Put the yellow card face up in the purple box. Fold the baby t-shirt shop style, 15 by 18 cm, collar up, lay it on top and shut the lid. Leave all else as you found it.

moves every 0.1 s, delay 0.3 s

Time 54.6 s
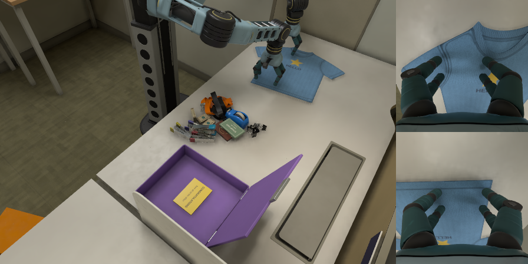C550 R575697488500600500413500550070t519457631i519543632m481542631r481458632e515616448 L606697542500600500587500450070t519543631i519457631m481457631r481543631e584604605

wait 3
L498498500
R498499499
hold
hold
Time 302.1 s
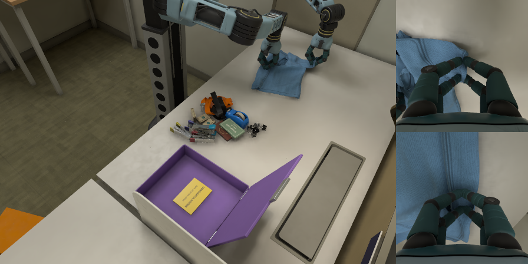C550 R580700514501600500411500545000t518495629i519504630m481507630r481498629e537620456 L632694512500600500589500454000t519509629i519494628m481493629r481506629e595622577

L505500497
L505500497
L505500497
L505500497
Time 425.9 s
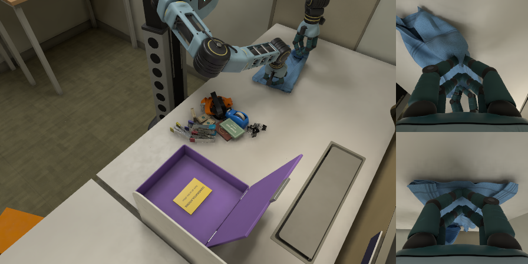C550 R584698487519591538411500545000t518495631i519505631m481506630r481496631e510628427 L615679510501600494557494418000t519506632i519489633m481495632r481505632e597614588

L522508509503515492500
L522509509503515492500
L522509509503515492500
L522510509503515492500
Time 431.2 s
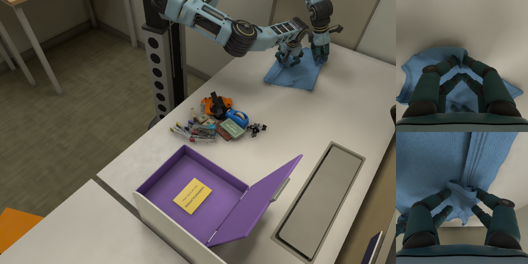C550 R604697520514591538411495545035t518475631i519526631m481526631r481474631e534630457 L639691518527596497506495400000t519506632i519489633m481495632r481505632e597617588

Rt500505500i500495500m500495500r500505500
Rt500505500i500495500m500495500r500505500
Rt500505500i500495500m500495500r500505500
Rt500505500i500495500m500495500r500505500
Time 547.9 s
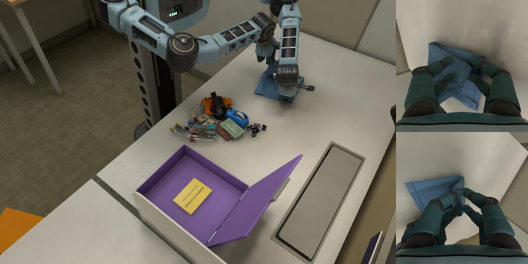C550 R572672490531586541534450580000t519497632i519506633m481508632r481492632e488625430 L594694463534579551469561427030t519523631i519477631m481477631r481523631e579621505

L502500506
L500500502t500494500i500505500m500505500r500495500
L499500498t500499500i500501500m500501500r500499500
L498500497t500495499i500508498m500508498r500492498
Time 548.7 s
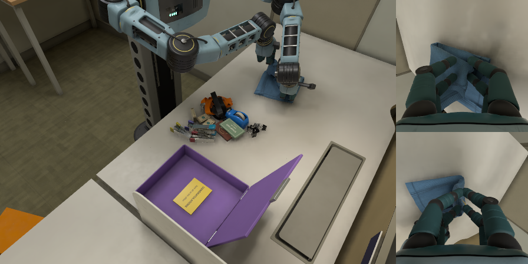C550 R572672490531586541534450580000t519497632i519506633m481508632r481492632e488625430 L596694466534579551469561427015t519516631i519485631m481485631r481515631e581621508

L498499499t500495500i500505500m500505500r500495500
Lt500495500i500505500m500505500r500495500
Lt500495500i500505500m500505500r500495500
Lt500495500i500505500m500505500r500495500
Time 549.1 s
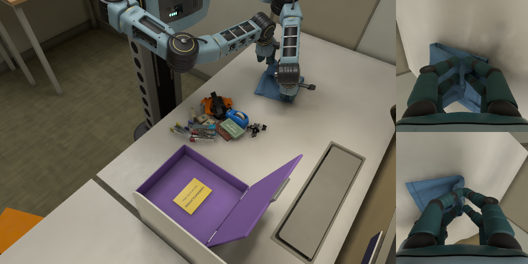C550 R572672490531586541534450580000t519497632i519506633m481508632r481492632e488625430 L595695465534579551469561427005t519510631i519489631m481489631r481511631e580621507

Lt500495500i500505500m500506500r500494500
Lt500494499i500507499m500507499r500493499
Lt500496499
Lt500489495i500516492m500517492r500484492
Lt500482490i500526485m500527484r500473484
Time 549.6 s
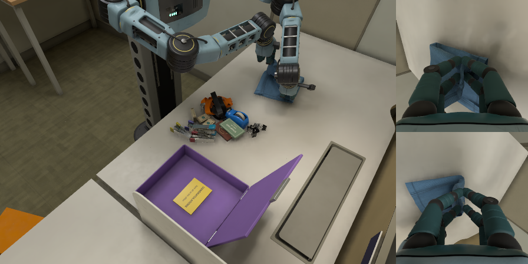C550 R572672490531586541534450580000t519497632i519506633m481508632r481492632e488625430 L595694465534579551469561427000t519505632i519492633m481491633r481508633e580621507

Lt500478487i500532479m500534478r500467478
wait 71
R498499501 L502491502499500500500
R498499502500500501500 L506483504497500501500
R498499502500500502500 L509477505496500502500
R498500502 L509476506495500503500
R498500502500500502500 L510475505495501503500
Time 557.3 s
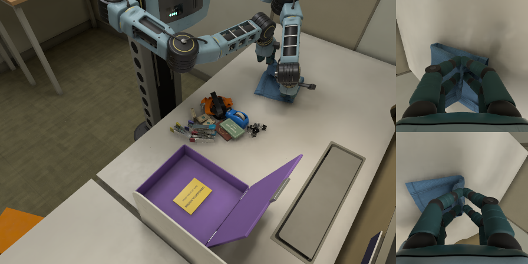C550 R571672490531586541534450580000t519497632i519506633m481508632r481492632e488625430 L596693465534579551469561427000t519503632i519494633m481492633r481508633e580621507

R498500503500500502500 L510475506495501503500
R499498505500500503500 L512474510494501504500
R500497507500500503500 L514473515492500505500
R501497508500501503500 L516471519491500506500
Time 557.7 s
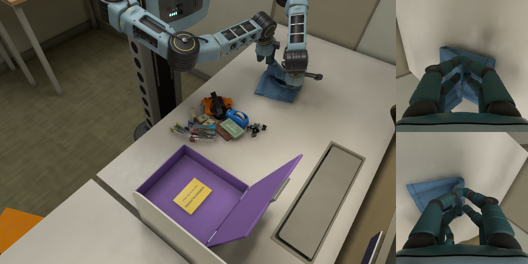C550 R571673490528587541536451580000t519497632i519506633m481508632r481492632e488625430 L599685466532583546466555424000t519503632i519494633m481492633r481508633e585616513

R502497510500501503500 L517472520490501506500
R503496510499500503500 L516476520491501506500
R504496511499500504500 L514481520492501506500
R504496511499500504500 L514484521492500506500m500533479
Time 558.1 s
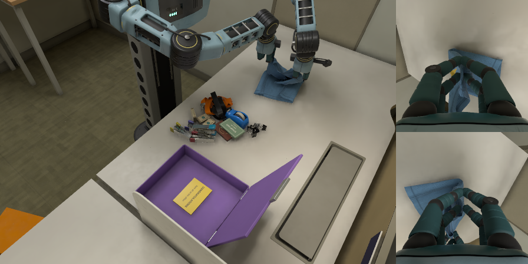C550 R572672493525588541538452579000t519497632i519506633m481508632r481492632e490624433 L604676471527589537463545419000t519503632i519494633m481492633r481508633e589611524

R504497511499500503500 L513486520492500505500
R502497507499500502500 L509490515494500504500
R501498504
hold
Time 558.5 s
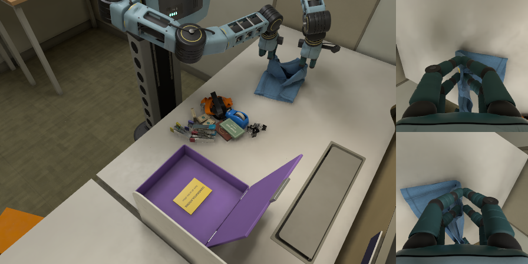C550 R573671496521589540540455580000t519497632i519506633m481508632r481492632e493623438 L610670478520594527459534415000t519503632i519494633m481492633r481508633e592607537

hold
hold
hold
hold
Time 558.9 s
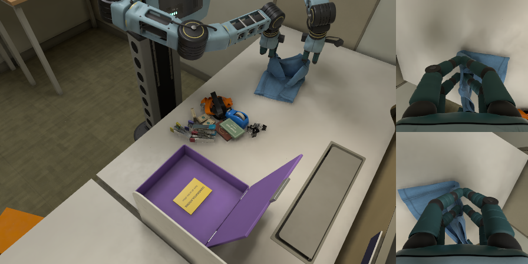C550 R574671498520590539541456580000t519497632i519506633m481508632r481491632e495622440 L612668481518596523458529414000t519503632i519494633m481492633r481508633e593607543

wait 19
R498499499 L498499499
R496499497 L497499497 B500501502
R495499494500501500500 L495499494500501500500 B500503504
R494500492 L493499490 B500505506
R492500489500502500500 L491499487500502500500 B500507508
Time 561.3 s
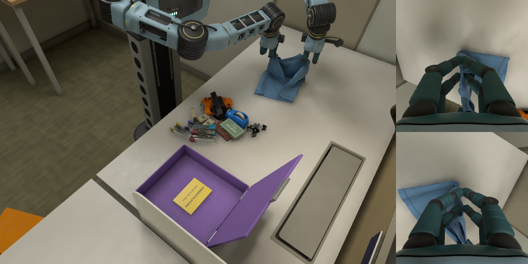C550 R574671498520590539541456580000t519497632i519506633m481508632r481491632e495622440 L612668481518596524458529414000t519503632i519494633m481492633r481508633e593607543

R490500487500503500500 L489499483500503500500 B500508511
R488499483500503500500 L487499480500503500500 B500509513
R487499480500503500500 L484499476500503500500 B500510514
R485499477500503500500 L482499473500504500500 B500511515
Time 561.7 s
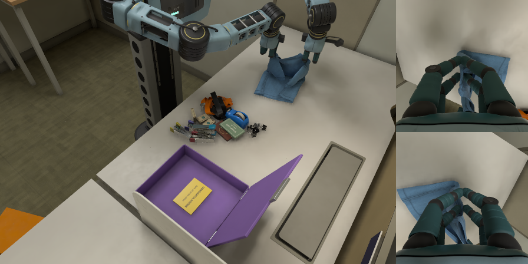C550 R574671498520590539540456580000t519497632i519506633m481508632r481491632e496622439 L612668481518596524458529414000t519503632i519494633m481492633r481508633e594607544

R484499476500504500500 L481499470500504500500 B500512517
R483499474500505500500 L480499468500504500500 B499513519
R482500472500505500500 L479499466500505499500 B499515520
R480500470500505501500 L478499464499505499500 B500516520
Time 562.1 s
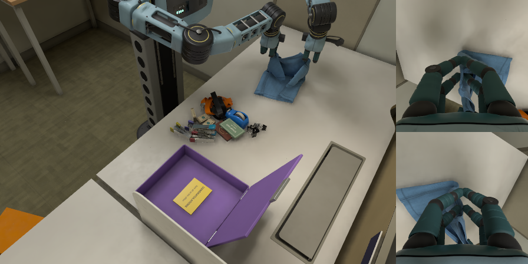C550 R575671499520590539540456580000t519497632i519506633m481508632r481491632e499622436 L612668482517595524459529414000t519503632i519494633m481492633r481508633e595607545

R480500469500505501500 L477499463499505500500 B500516521
R480500468500505501500 L477499461499505500500 B500516522
R479499467500505500500 L475499460500506500500 B500516523
R478499467500505500500 L475499460500506500500 B500516523
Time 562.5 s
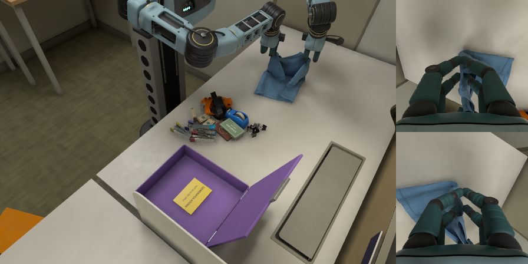C550 R575671500520590539540456580000t519497632i519506633m481508632r481491632e502623433 L613668483518595525459530414000t519503632i519494633m481492633r481508633e597608546

R478499466500505500500 L475499459500506500500 B499516523
R478500467500505501500 L475499459499506500500 B499517522
R479500468499505501500 L475499460499506499500 B500517522
R480500469499505501500 L476499462499505499500 B500516522
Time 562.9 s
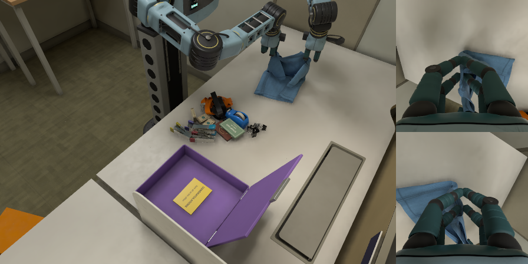C550 R576671500520590540539456581000t519497632i519506633m481508632r481492632e505623430 L614668484517595525460530414000t519503632i519494633m481492633r481508633e597608546

R481500469500505500500 L478500463500505500500 B500515521
R481500470500505500500 L478500464500505500500 B499514520
R482500472500504500500 L479499466499505500500 B500513518
R483499474500504500500 L481499469499504500500 B500513517
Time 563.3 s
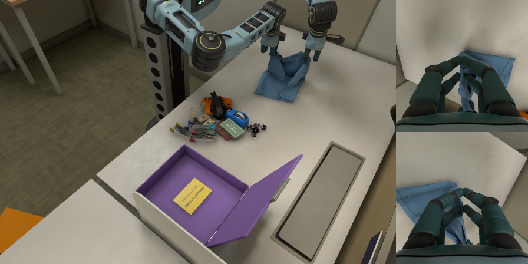C550 R576671501519590539539456581000t519497632i519506633m481508632r481491632e507623428 L614668484518595525460530413000t519503632i519494633m481492633r481508633e596609547

R485499476500504500500 L483499472499504500500 B500512516
R487500479500504501500 L485500475500504500500 B499511515
R488500482 L486499478 B500509513
R490500484499502500500 L487499480500503499500 B500507510
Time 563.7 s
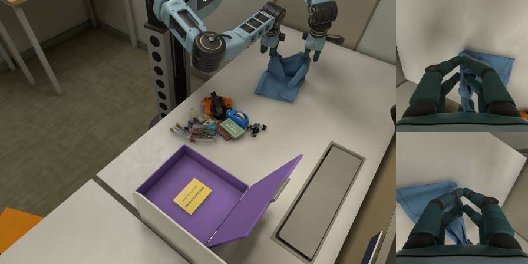C550 R575671500520590540539456581000t519497632i519506633m481508632r481491632e508623427 L613668484517595525460530413000t519503632i519494633m481492633r481508633e592609546

R492500487499502500500 L490499484 B500506508
R493500490500502500500 L492499487499502499500 B500505507
R495499494 L494499492 B500504505
R497499497 L496499496499501500500
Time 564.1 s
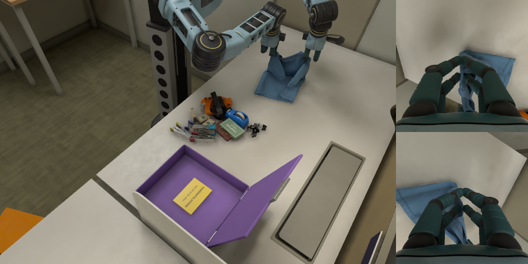C550 R575671500519590540539456581000t519497632i519506633m481508632r481491632e507623428 L613668484517595525460530413000t519503632i519494633m481492633r481508633e588609545

hold
hold
hold
hold
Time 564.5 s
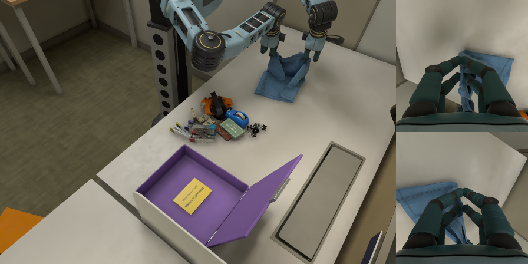C550 R575671500519590540539456581000t519497632i519506633m481508632r481491632e507622428 L613668483518595524460529413000t519503632i519494633m481492633r481508633e585609544

hold
R500499503 L500499504
R504499511497500502500 L504499511497501502500
R509499520494500504500 L509499521494501503500
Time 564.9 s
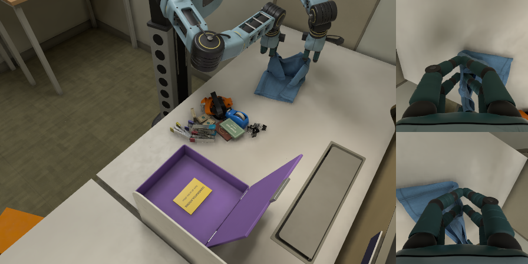C550 R575671499519590540539456581000t519497632i519506633m481508632r481491632e506622428 L613668483518595524459529413000t519503632i519494633m481492633r481508633e585609544

R513499528491500505500 L514499529491501504500
R516500531490500505500 L516500534491501505500
R516503532491500505500 L516503535491501505500
R515506532491499504500 L516507536491501505500
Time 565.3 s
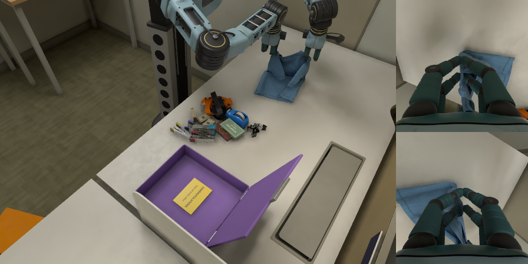C550 R577671503517592536540460582000t519497632i519506633m481508632r481491632e511622430 L614668486516597520458525413000t519503632i519494633m481492633r481508633e589609549

R515509533491499504500 L516510537491501505500
R515511534490498504500 L516512538491501505500
R515515534490498504500 L516517537491500505500
R515519533490497505500 L516522535491500505500
